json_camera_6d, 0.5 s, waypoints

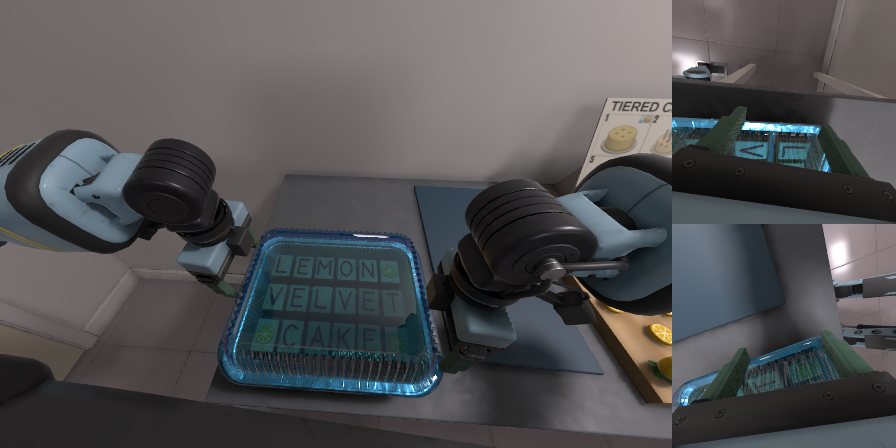R 163 159 339, 0 73 68, -18 67 -72, 89. L -174 77 413, 1 59 81, 16 -80 58, 90. Base. Head 7 48. Camera 441, 0 -67 -74
{"right": {"position": [0.163, 0.159, 0.339], "rotation": [0.984, 0.117, -0.131, -0.176, 0.669, -0.722], "gripper": 0.089}, "left": {"position": [-0.174, 0.077, 0.413], "rotation": [-0.986, -0.130, 0.101, 0.165, -0.798, 0.579], "gripper": 0.090}, "base": [0.000, 0.000, 0.000], "head": [0.116, 0.838]}

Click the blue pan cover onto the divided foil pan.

{"right": {"position": [0.160, 0.165, 0.348], "rotation": [0.988, 0.113, -0.106, -0.155, 0.671, -0.725], "gripper": 0.089}, "left": {"position": [-0.172, 0.084, 0.422], "rotation": [-0.989, -0.108, 0.105, 0.149, -0.802, 0.579], "gripper": 0.090}, "base": [0.000, 0.000, 0.000], "head": [0.113, 0.837]}
